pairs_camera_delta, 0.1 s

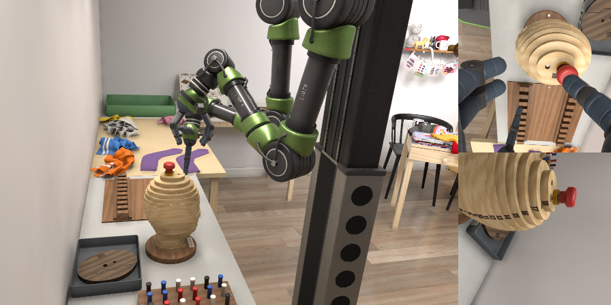R -160 5 1343, -14 63 -76, 2 -77 -64, 126, tips 0 -103 127, 12 102 129, -12 102 129. L -112 -37 1149, -8 94 33, -96 1 -27, 53, tips 0 35 145, 12 -34 146, -12 -35 146. Base. Camera 740, 7 -94 -33

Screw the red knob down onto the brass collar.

done
